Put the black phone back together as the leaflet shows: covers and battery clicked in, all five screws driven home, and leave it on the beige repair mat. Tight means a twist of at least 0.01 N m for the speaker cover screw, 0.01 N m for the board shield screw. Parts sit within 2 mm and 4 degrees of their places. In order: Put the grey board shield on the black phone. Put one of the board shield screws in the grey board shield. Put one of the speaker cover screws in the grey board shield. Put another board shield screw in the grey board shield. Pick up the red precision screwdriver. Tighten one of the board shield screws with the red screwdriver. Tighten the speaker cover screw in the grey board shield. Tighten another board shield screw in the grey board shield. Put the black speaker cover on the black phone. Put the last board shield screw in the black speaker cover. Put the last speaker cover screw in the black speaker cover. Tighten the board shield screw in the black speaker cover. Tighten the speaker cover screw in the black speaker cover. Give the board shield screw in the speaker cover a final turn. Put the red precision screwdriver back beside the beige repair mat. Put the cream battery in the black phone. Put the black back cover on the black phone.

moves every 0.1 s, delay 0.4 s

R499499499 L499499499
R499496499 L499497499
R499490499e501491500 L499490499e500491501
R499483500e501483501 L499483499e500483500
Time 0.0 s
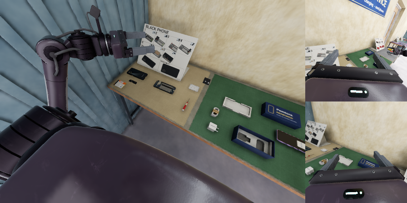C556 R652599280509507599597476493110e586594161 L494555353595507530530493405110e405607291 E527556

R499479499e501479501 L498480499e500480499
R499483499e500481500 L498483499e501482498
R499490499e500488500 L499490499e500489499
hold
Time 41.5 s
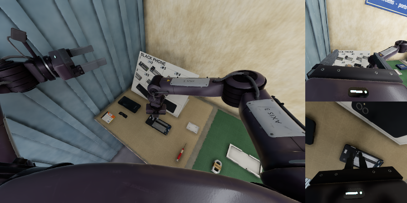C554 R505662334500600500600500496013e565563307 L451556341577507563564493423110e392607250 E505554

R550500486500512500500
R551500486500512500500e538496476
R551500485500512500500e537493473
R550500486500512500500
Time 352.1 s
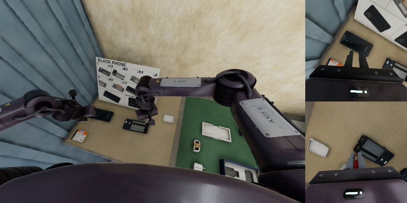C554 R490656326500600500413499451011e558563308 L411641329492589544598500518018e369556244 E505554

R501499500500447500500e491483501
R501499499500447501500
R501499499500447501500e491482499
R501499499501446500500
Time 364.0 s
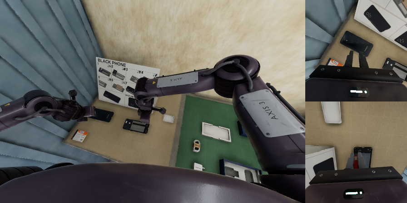C554 R490657326501600499498499400011e553553309 L411641330492589545598500518018e369556245 E505554

R501500499500500500500
hold
hold
hold
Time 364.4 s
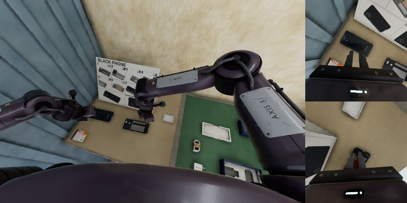C554 R490657326500600500535500406011e552550309 L411640330492589545598500518018e369556245 E505554

hold
R502500499
R502503499
R501506499500504500500
R501506499500523500500
R501506499500543500500
R501506499500552500500
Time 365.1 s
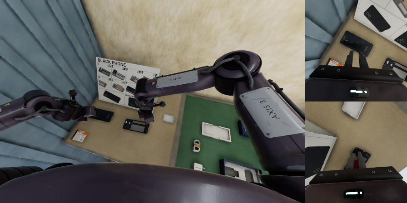C554 R490657326500600500535499406011e552550309 L411641330492589545598500518018e369556245 E505554

R502506499500554500500e505518499
R502506498500555500500
R502506498500555500500
R502506498500555500500
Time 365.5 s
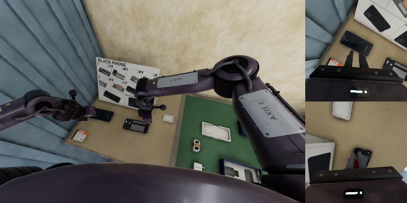C554 R490657327500600500502500400011e553554309 L411641330492589545598500518018e369556245 E505554

R502506498499551500500e504517497
R502506498499531500500e499509499
R502506498500511500500
hold
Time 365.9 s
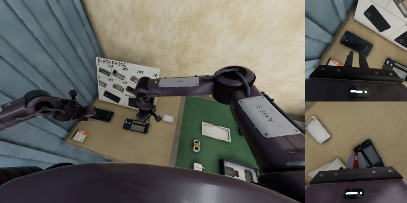C554 R490658326500600500427500431011e556562309 L411641330492589545598500518018e369556245 E505554

hold
R502498498
R502491498500499500500e500490501
R500490498500488500500e496482502
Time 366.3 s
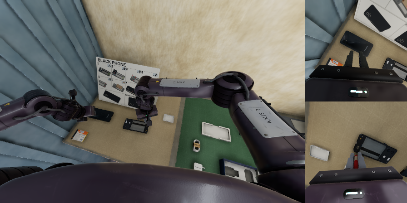C554 R490657326500600500404500472011e557565308 L411640330492589545598500518018e368556245 E505554

R499495496500475500500e493484502
R498499495500462500500e492486501
R498499495500452500500
R498499495500448500500
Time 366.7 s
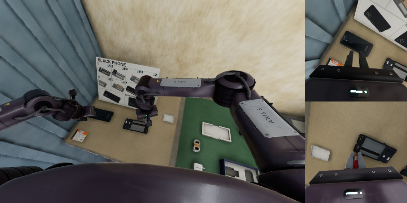C554 R490656326500600500404500473011e558563308 L411640330492589544598500518018e369556245 E505554

R498500495500448500500
R498499495500448500500
R499499495500447500500
R498499495500447501500
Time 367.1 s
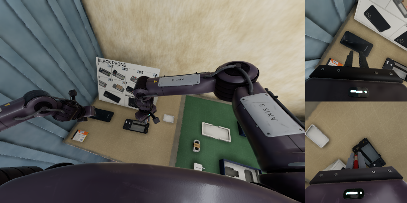C554 R489655324500600500433500426011e555557309 L411641330492589545598500518018e369556245 E505554

R498499495500448501500
R498499495500448500500
R498499494500448500500e486483497
R498499495500447500500
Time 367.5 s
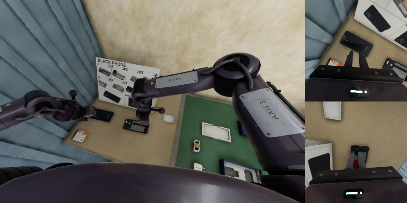C554 R488655323501600500508500400011e552551309 L411641330492589545598500518018e369556245 E505554

R498499495501447500500e492493498
R498499495500448501500e496498499
R498500495500448501500e495500499
R498499495500447500500e497502500
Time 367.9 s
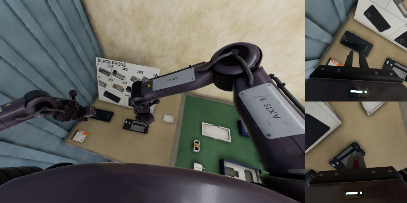C554 R487655321501600499577499437011e547544308 L411641330492589545598500518018e369556245 E505554

R498499494500447500500e494499499
R497499495500447500500e495499499
R497499495500447501500e498503500
R498500495500448501500e497503500
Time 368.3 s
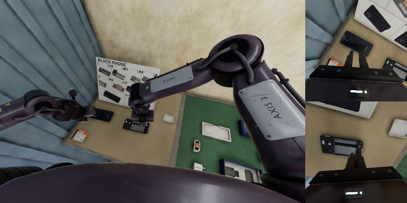C554 R486655319500600500599500513011e545541307 L411640330492589545598500518018e369556245 E505554

R499500495500448500500e497501500
R498499495500447500500e497502500
R497499494500447500500e495500499
R498499494500448500500e495500499
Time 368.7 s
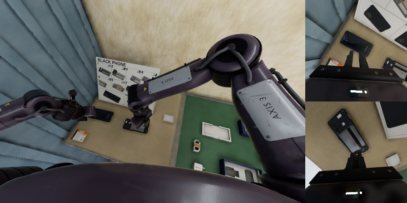C554 R484654317500600500566500575011e544541307 L411640330492589545598500518018e369556245 E505554

R498499495500449500500e498502500
R499499495500455501500e498502500
R500500496500463500500e496499499
R500499498500473500500e498502500
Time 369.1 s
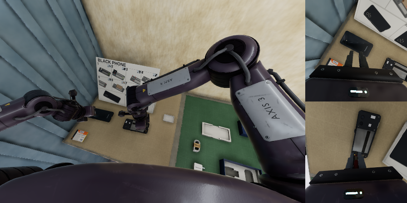C554 R483655315500600500481500598011e543541306 L411641330492589545598500518018e369556245 E505554

R499499498500480500500
R500500498500487500500
R501500498500493500500
R501499498
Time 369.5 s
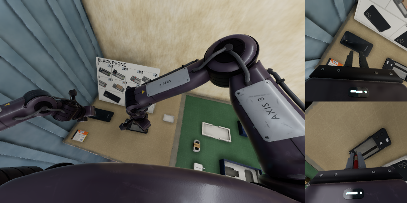C554 R482655314500600500423500564011e542540306 L411640330492589545598500518018e369556245 E505554

hold
hold
hold
hold
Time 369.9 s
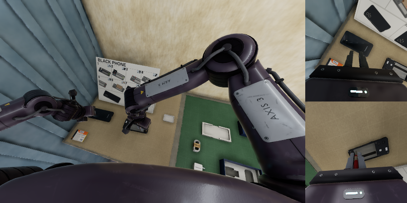C554 R481655313500600500411500546011e541540306 L411641330492589545598500518018e369556245 E505554

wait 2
R507500498
R513501497
R515501497
R513501497
R508501498
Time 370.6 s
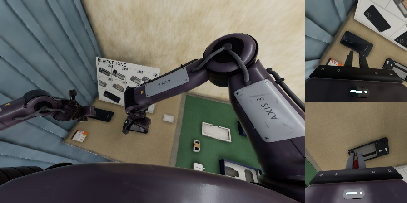C554 R482655313500600500411500546011e541540306 L411641330492589545598500518018e369556245 E505554

hold
R500501499500499500500
hold
R501500499
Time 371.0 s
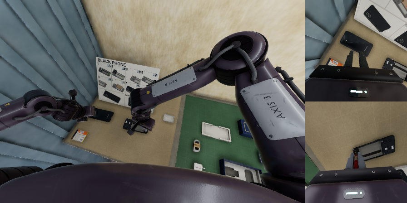C554 R487655312500600500411500546011e546539307 L411640330492589545598500518018e369556245 E505554

hold
hold
hold
hold
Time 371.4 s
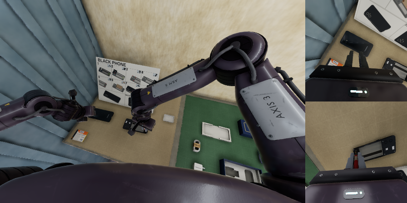C554 R487656312500600500411500545011e546540307 L411641330492589545598500518018e369556245 E505554

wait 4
R501505498
R501510498500504500500
R501507498500523500500
R501506499501543500500
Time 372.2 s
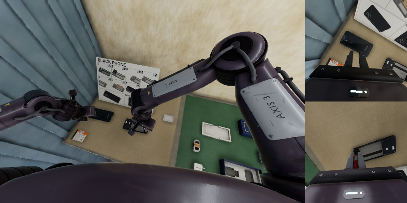C554 R487656312500600500411500545011e546540307 L411641330492589545598500518018e369556245 E505554

R501506499500552501500
R501506499500554501500
R501506499500555501500
R501506498500554500500
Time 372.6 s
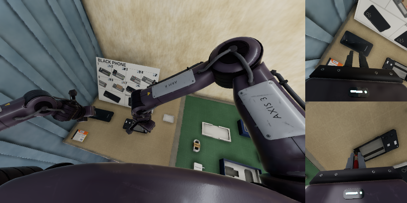C554 R487657313500600500424500565011e546542308 L411641330492589545598500518018e369556245 E505554

R501506498500554500500
R501506498500555501500
R502506498500555501500
R501506498499554501500
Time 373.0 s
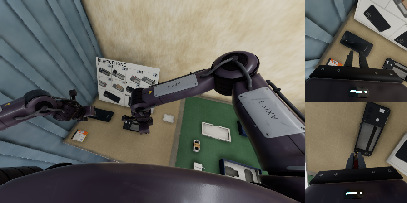C554 R487657313500600501496499600011e551550309 L411641330492589545598500518018e368556245 E505554

R501506498499554500500e500512499
R501506498500554500500e500508499
R501506498500554500500e500506499
R501506498499554501500e498503500
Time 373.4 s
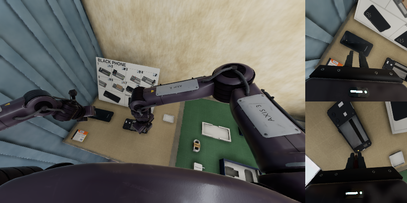C554 R487657313500600501571499570011e554559309 L411641330492589545598500518018e368556245 E505554

R501506498499554501500e499502500
R501506498500555500500e500507499
R500506498500555500500e499505499
R500506498500554501500e500506499
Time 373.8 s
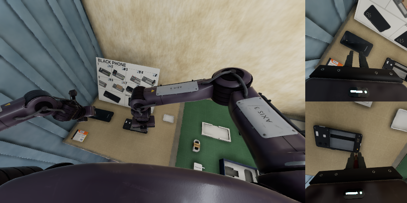C554 R487658313501600501600499506011e555562309 L411641330492589545598500518018e368556245 E505554

R500506498500554501500e499503500
R501506499499555501500e499503500
R501506499499555501500e499502500
R501506499500554500500e501506499
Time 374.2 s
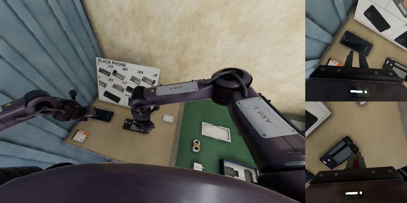C554 R487658313501600500572500430011e555562309 L411641330492589545598500518018e368556245 E505554

R501506498500554500500e501506499
R501506498500554501500e502506499
R501506499500554501500e499502500
R502506499500551500500e502507499
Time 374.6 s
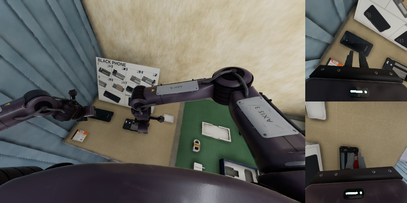C554 R487657313500600500487500401011e555561309 L411641330492589545598500518018e368556245 E505554

R502506499500532500500e501509499
hold
hold
R502506499500501500500
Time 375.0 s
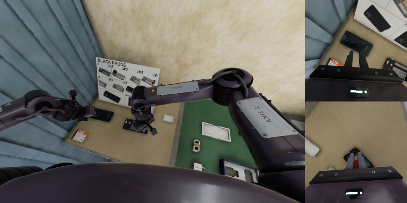C554 R487657313500600500419500441011e555562309 L411641330492589545598500518018e368556245 E505554

hold
R502505499
R502501499
R502497499500497500500
R502496499500477500500
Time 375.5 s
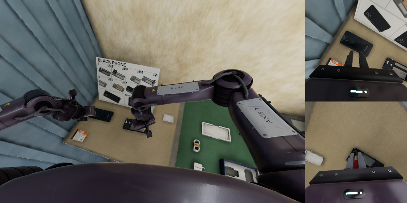C554 R487657313500600500410500457011e556563309 L411640330492589545598500518018e369556245 E505554

R501497498500456500500
R501499498500448500500e494485501
R500499499500447500500
R500499499500447500500e490482501
R501500499500447500500
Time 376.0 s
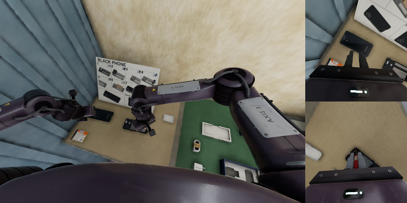C554 R487656312500600500417500444011e556562308 L411640330492589544598500518018e369556244 E505554

R501499499500446501500
R501499499500450501500e492484499
R501500498500470500500
R501500499500490500500
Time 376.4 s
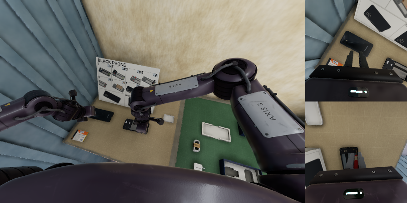C554 R487656312501600500494500400011e553555309 L411641330492589545598500518018e369556245 E505554

R501500499
R501500499
hold
hold
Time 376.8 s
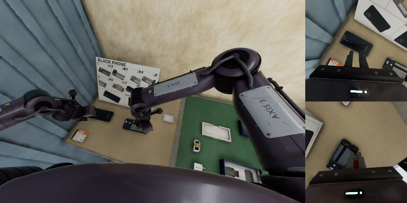C554 R487656312500600499549499413011e550548308 L411640330492589545598500518018e369556245 E505554

R501504499
R501507499501503500500
R501506499501522500500
R501506499500543500500e504517501
R502506499499553501500e507521501
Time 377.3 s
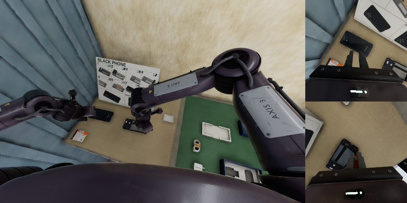C554 R487657312500600499550499413011e550549308 L411640330492589545598500518018e369556245 E505554

R502506499499555501500e509522500
R502506499500555500500e507522499
R502506498500555500500e504521499
R502506498500554500500 Le500500501
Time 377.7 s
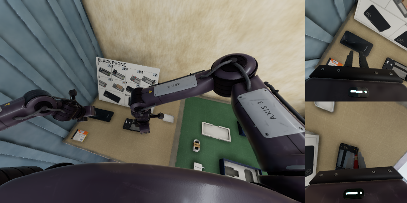C554 R487657313500600500509500400011e551552309 L411640330492589545598500518018e368556245 E505554

R502506498499550500500
R502506498499532500500
hold
hold
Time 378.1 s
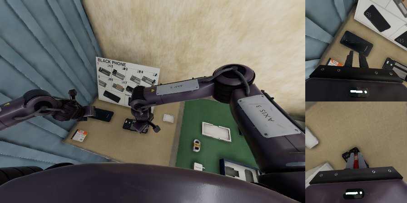C554 R487657313500600500432500427011e555559309 L411640330492589545598500518018e368556245 E505554

hold
R502498498
R502491499500499500500e501490501
R500490505500490500500e495480502
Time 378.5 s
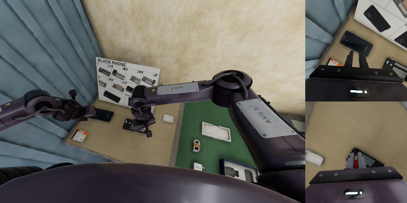C554 R487657313500600500410500457010e556564308 L411641330492589545598500518018e368556245 E505554

R498494511500479500500e489482502
R496498517500467500500e488486500
R494498521500459501500e485486501
R493498523500456501500e483485500
R494498524501455500500e482490499
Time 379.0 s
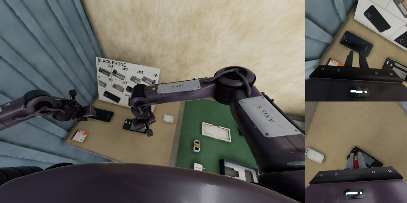C554 R487655313500600500413500451011e555559308 L411641330492589544598500518018e368556245 E505554

R494498524501454500500
R494498522500456500500
R495498518501465500500
R497499512501474501500
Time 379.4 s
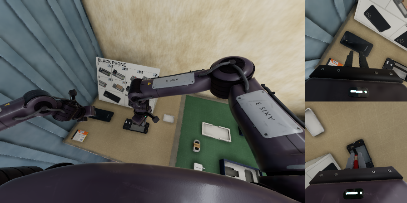C554 R484654322500600499454499411011e550553308 L411641330492589545598500518018e369556245 E505554

R499499507500484501500
R501499503500492500500
hold
R501499499
